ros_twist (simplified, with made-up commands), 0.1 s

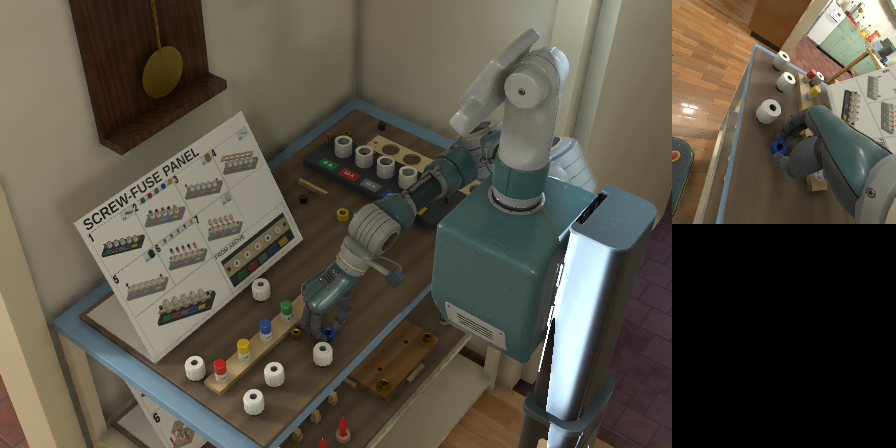R 348 62 31, -1 -1 -100, 38 92 -1, 18, tips 15 31 123, 24 65 125, 6 64 124, -10 40 59, -21 39 54. Base. Camera -354 931 1309, 46 -58 -67, -79 -62 0

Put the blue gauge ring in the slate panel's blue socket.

twist: {linear: {x: 0.003, y: -0.004, z: 0.093}, angular: {x: 0.00, y: 0.00, z: 0.00}}
gripper: {position: 0.003}
thumb: {thumb_x: 0.000, thumb_y: 0.000, thumb_z: 0.000}
index: {index_x: 0.000, index_y: 0.000, index_z: 0.000}
middle: {middle_x: 0.000, middle_y: 0.000, middle_z: 0.000}
ring: {ring_x: 0.000, ring_y: 0.000, ring_z: 0.000}
little: {little_x: 0.000, little_y: 0.000, little_z: 0.000}
cmd_vel: {linear: {x: 0.000, y: 0.000}, angular: {z: 0.00}}
